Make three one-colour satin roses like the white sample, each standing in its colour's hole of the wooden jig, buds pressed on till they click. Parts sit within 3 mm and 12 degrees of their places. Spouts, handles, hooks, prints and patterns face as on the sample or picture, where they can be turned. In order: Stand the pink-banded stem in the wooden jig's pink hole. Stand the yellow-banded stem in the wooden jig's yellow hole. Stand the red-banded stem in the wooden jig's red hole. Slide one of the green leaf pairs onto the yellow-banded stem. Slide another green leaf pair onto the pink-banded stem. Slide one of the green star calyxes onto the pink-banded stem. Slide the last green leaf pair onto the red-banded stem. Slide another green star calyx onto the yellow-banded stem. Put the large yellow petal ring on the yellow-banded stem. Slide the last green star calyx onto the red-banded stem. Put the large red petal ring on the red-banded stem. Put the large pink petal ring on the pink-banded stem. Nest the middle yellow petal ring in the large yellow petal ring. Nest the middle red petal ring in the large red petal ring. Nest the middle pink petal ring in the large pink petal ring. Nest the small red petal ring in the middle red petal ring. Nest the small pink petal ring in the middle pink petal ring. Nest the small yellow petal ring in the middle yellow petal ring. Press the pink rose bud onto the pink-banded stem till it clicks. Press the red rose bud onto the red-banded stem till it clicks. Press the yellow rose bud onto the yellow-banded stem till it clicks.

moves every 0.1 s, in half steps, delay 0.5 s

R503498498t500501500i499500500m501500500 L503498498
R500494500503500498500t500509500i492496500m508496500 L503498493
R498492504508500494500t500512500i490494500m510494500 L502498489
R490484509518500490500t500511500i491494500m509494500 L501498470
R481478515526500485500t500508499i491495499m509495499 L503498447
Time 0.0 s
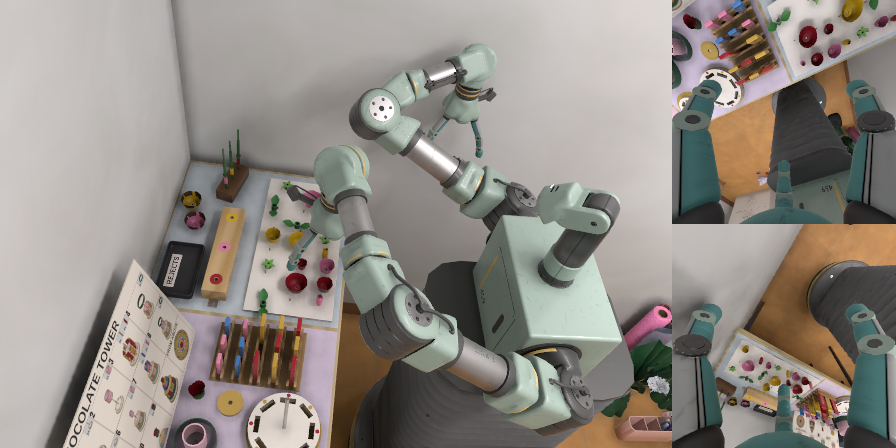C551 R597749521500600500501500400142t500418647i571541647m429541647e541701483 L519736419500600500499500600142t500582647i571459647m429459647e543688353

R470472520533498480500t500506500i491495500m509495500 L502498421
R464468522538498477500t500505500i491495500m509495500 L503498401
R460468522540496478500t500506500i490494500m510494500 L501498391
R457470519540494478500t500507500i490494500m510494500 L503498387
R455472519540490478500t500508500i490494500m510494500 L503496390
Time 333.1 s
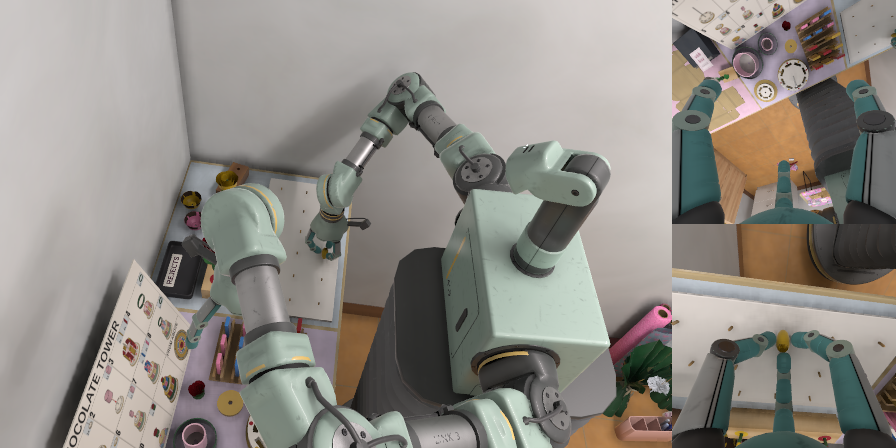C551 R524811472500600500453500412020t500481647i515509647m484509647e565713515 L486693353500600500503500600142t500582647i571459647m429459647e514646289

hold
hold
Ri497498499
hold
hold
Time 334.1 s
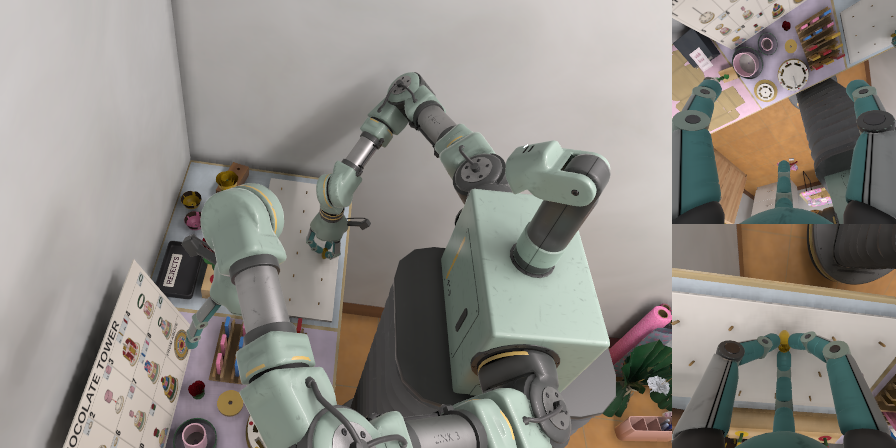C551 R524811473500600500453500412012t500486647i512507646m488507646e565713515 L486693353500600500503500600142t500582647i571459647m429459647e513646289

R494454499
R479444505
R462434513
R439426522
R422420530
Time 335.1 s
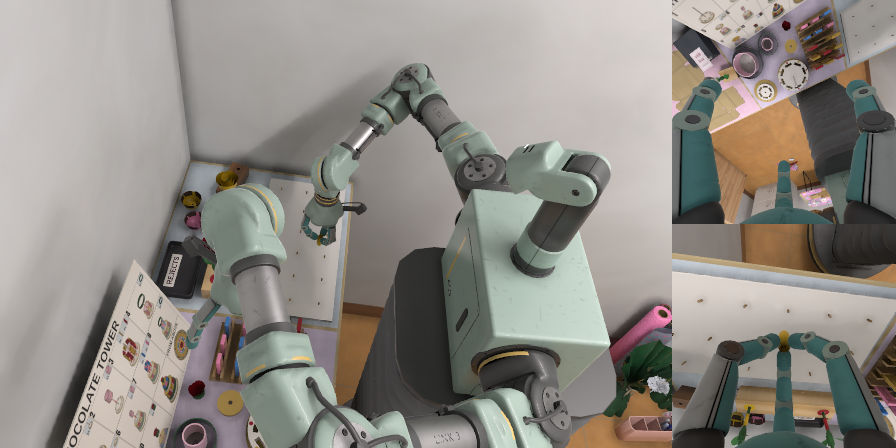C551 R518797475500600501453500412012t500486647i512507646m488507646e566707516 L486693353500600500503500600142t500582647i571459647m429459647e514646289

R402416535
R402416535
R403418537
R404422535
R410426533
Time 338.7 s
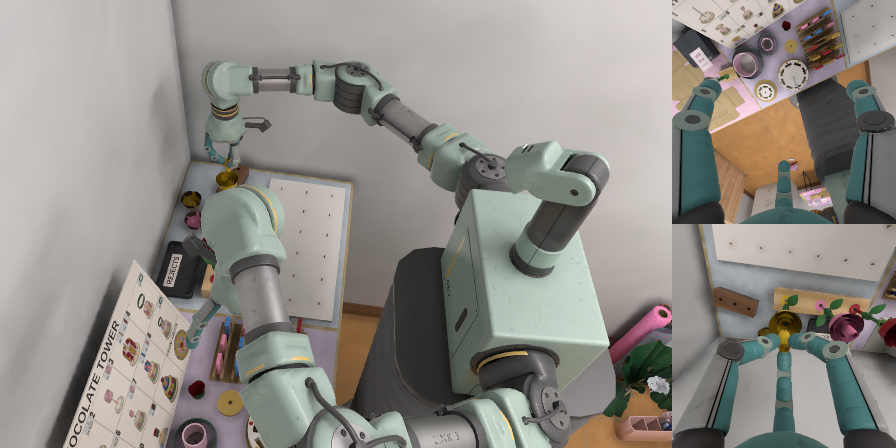C551 R459759496500600500453500412012t500486647i512507646m488507646e530697498 L486693353500600500503500600142t500582647i571459647m429459647e514646289

R505508496
hold
hold
R503496498
hold
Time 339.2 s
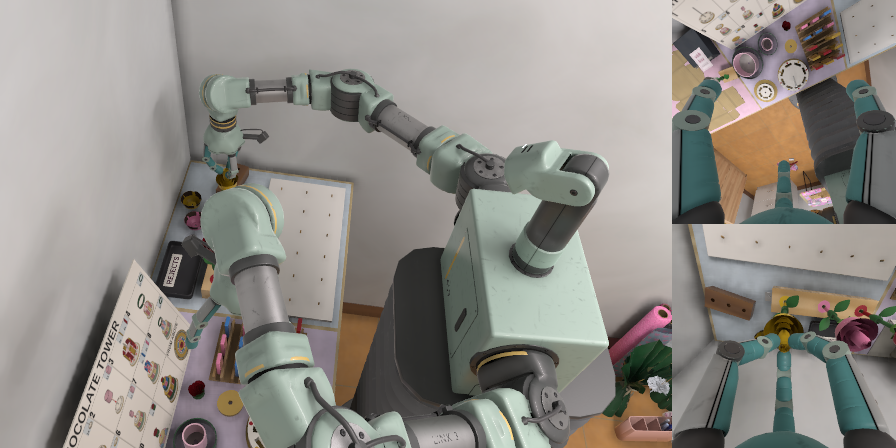C551 R458767496500600500453500412012t500486647i512507646m488507646e529701497 L486693353500600500503500600142t500582647i571459647m429459647e514646289

hold
Rt500510495i489493494m511493494
Rt500518490i479487486m522487485
R503500498t500526483i470482475m531482474
R503504498
R503508498m530483475
R503510498i471483476
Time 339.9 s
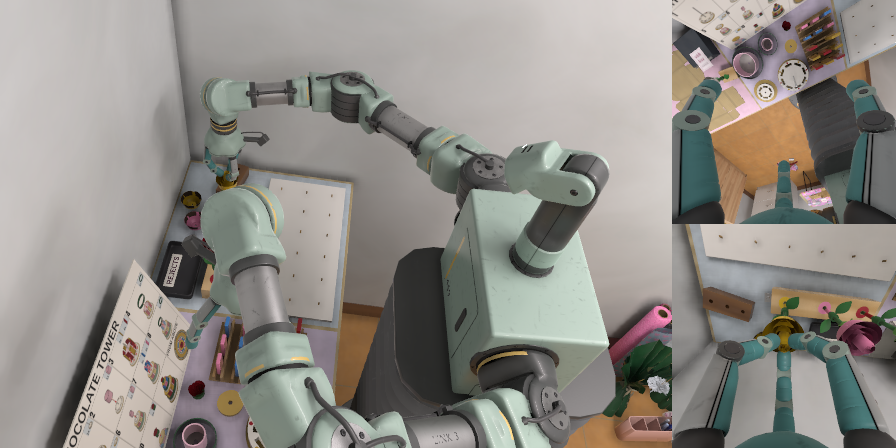C551 R458768495500600500453500412012t500486647i512507646m488507646e529702497 L486693353500600500503500600142t500582647i571459647m429459647e514646289

R503514498
R503518498
R503522498
R504526499
R504532499
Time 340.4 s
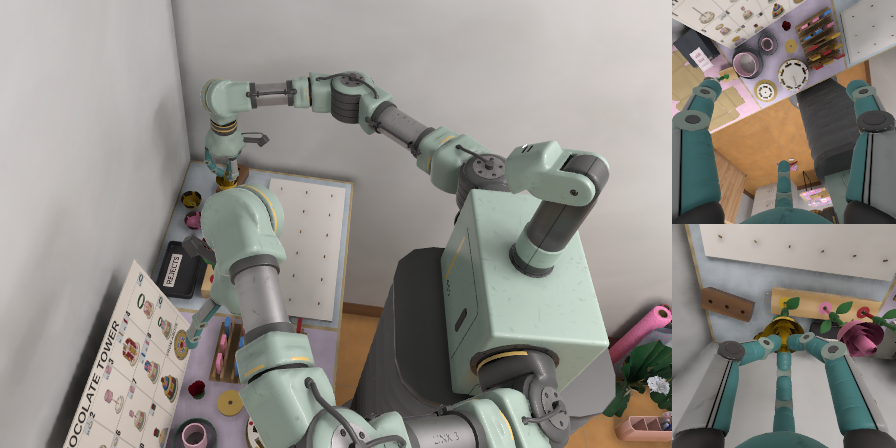C551 R458769496500600500453500412008t500488645i511506645m490506646e529702497 L486693353500600500503500600142t500582647i571459647m429459647e514646289

R506536501
hold
hold
R507526502
R508518504
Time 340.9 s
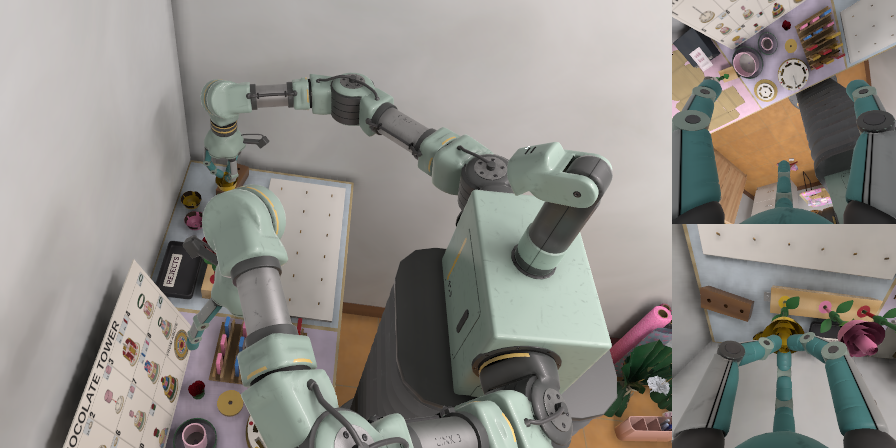C551 R458769495499600500453500412008t500489645i510506645m490506646e529703496 L486693353500600500503500600142t500582647i571459647m429459647e513646289

R508510504
R510502503
R508498501
R507496500
hold
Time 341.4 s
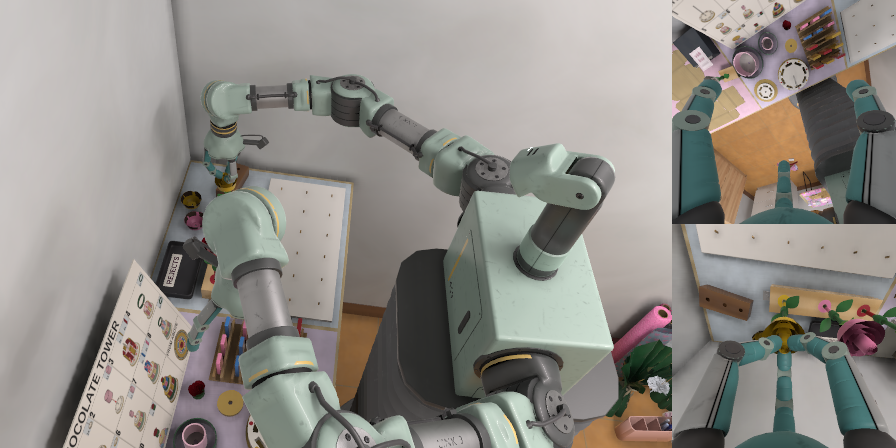C551 R457769495499600500453499412008t500489645i510507645m489507645e528703496 L486693352500600500503500600142t500582647i571459647m429459647e513646290

hold
hold
hold
hold
R505494496502500503500t500522487i473484479m528484478
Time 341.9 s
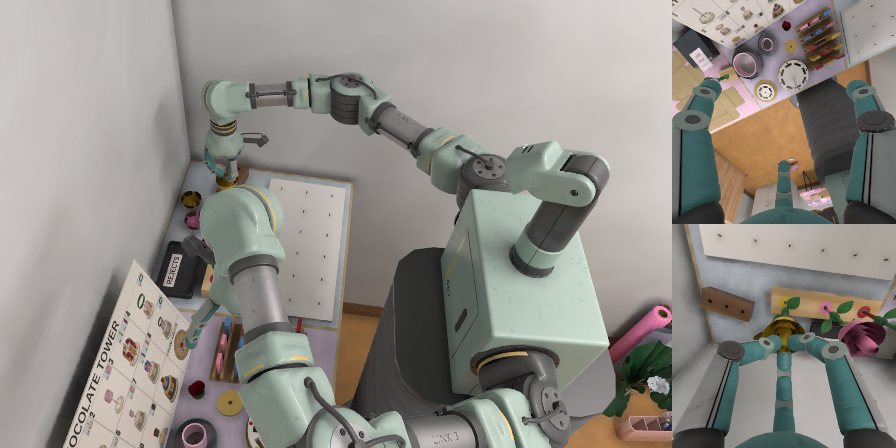C551 R458769496500600500453500412008t500489645i510506645m490506645e529703497 L486693353500600500503500600142t500582647i571459647m429459647e513646290

R506490495506500508500t500516491i480488486m521488485
R511488495508500511500t500511495i486491492m515491491e517490517
R514486495508500511500t500508496i489494494m511493493
R514486492505500511500t500507497i492496496m509495495
R512490493503500508500t500506497i494497497m507497496
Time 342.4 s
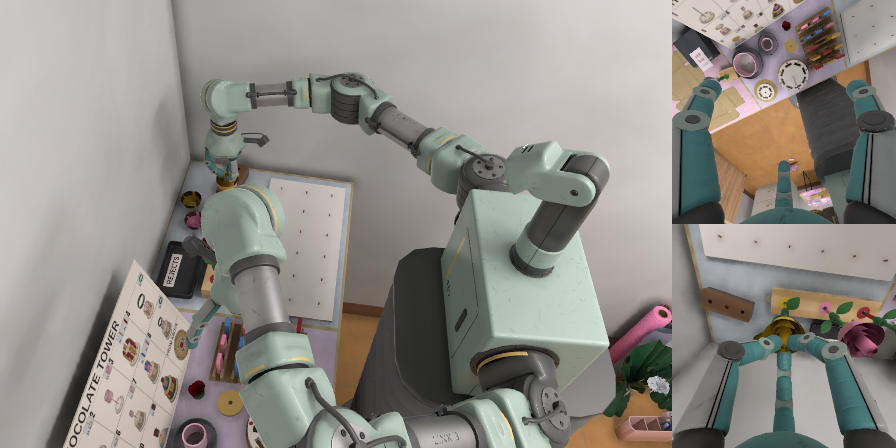C551 R458769496500600500453500412008t500489645i510506645m490506646e529703497 L486693353500600500503500600142t500582647i571459647m429459647e514646289

Rt500505498i496497498m506498497
Rt500504498i497498498m505498497
Rt500503499i497498499m504498498
Ri497498499
Rt500502499m503498499
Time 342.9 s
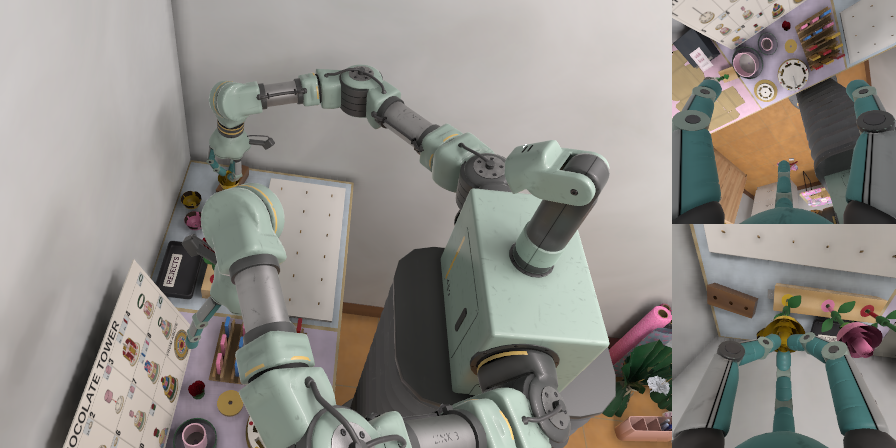C551 R460767495493600505453501412010t500487646i511507645m489506646e534701501 L486693353500600500503500600142t500582647i571459647m429459647e514646289

R503494498i497498499m502498499
Ri498498499
Rm502499499
R503500498
R502504499i498499499
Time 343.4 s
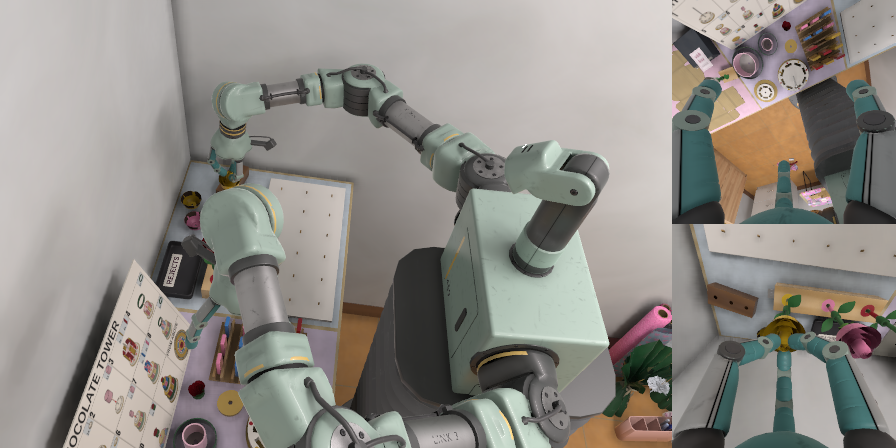C551 R460767495492600505453501412011t500487646i512507646m489507646e535701502 L486693353500600500503500600142t500582647i571459647m429459647e514646289

hold
R500502497t500502499i499499499
Rt500501500i499500500m501500500
Rt500499500i501500500m499500500
Rt500498500i502501500m498501500
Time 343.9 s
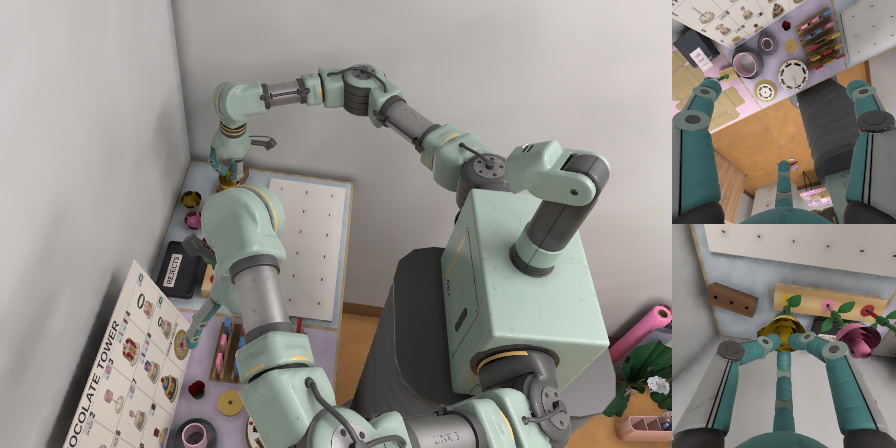C551 R460768495492600505453501412011t500487646i512507646m488507646e535701502 L486693353500600500503500600142t500582647i571459647m429459647e514646289

hold
hold
Rt500499500
R503496498
Rt500499500
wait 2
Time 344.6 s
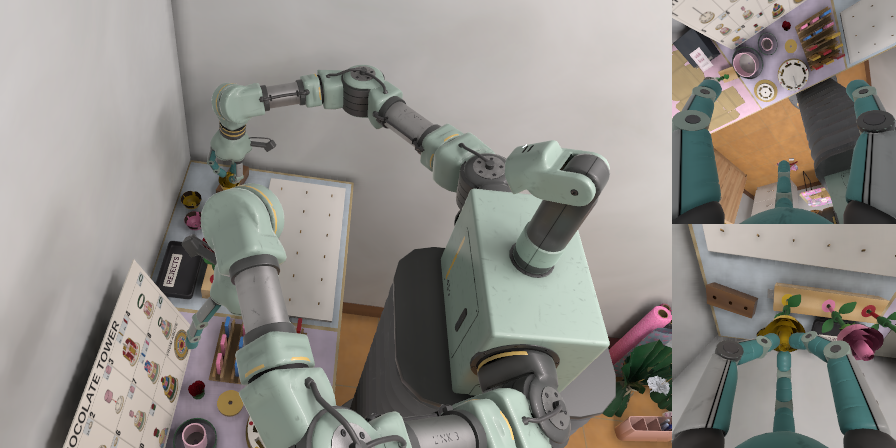C551 R460768495492600505453501412015t500485646i514508646m487508647e535701502 L486693353500600500503500600142t500582647i571459647m429459647e514646289

hold
hold
R503496500
hold
hold
Rt500495500i504502500m496503500
hold
Rm496502500
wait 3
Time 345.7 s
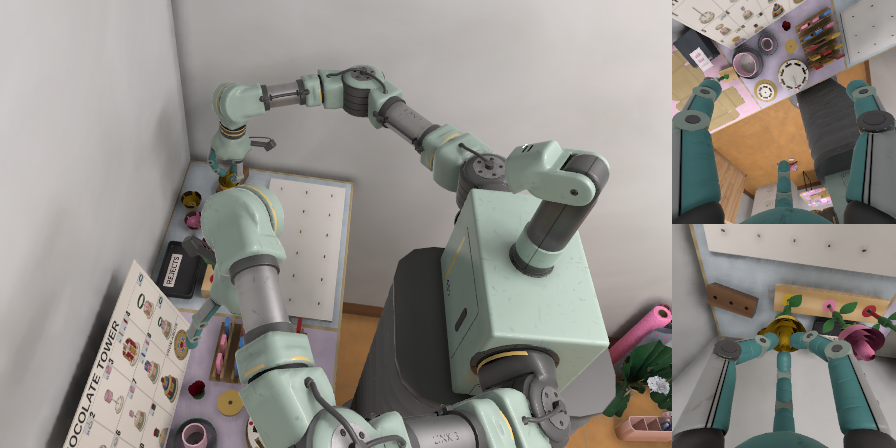C551 R460768495492600505453501412016t500484646i514508646m486508647e535701502 L486693353500600500503500600142t500582647i571459647m429459647e514646289

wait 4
R503494498
R503490498
R503478498
R503466498
R503450498
R502442496
R502444499
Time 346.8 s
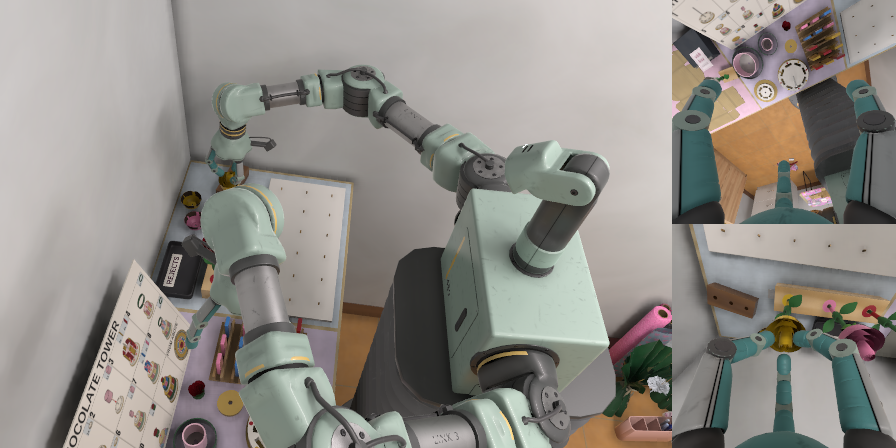C551 R460768495492600505453501412026t500479646i518510646m482510647e535701502 L486693353500600500503500600142t500582647i571459647m429459647e514646289

R503454498
R503468498
R503480498
hold
hold
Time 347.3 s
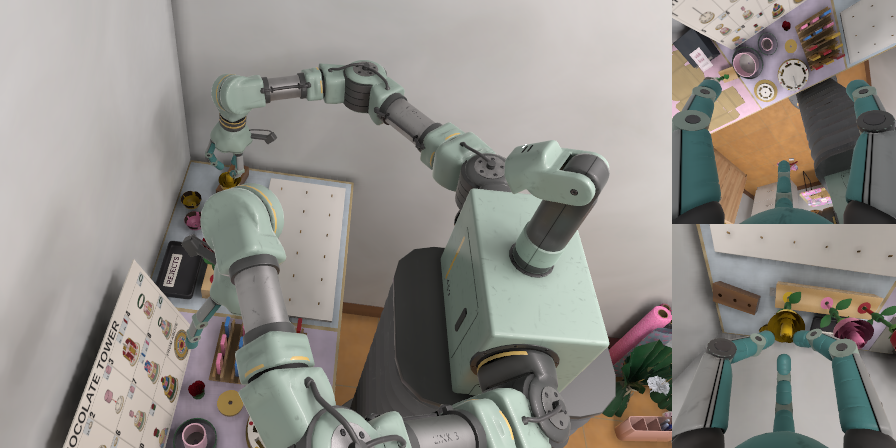C551 R460760495492600505453501412026t500479646i518510646m482510647e535697503 L486693353500600500503500600142t500582647i571459647m429459647e514646289

hold
hold
hold
hold
hold
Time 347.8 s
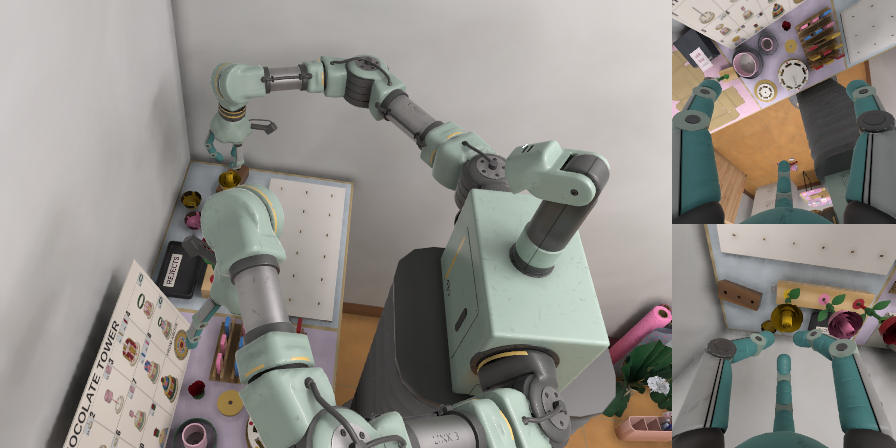C551 R460755495492600505453501412026t500479646i518510646m482510647e535695503 L486693353500600500503500600142t500582647i571459647m429459647e514646289

hold
hold
hold
hold
hold
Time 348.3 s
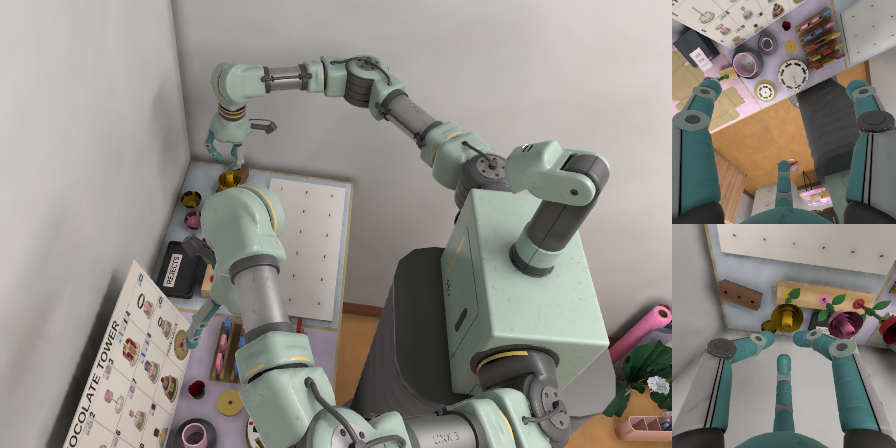C551 R460755495492600505453501412026t500479646i518510646m482510647e535695503 L486693353500600500503500600142t500582647i571459647m429459647e514646289

hold
hold
hold
hold
hold
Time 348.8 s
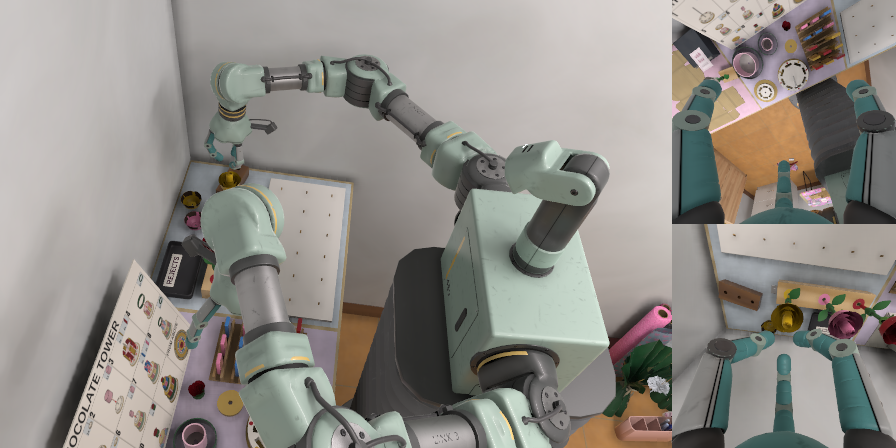C551 R460755495492600505453501412026t500479646i518510646m482510647e535695503 L486693353500600500503500600142t500582647i571459647m429459647e514646289

done
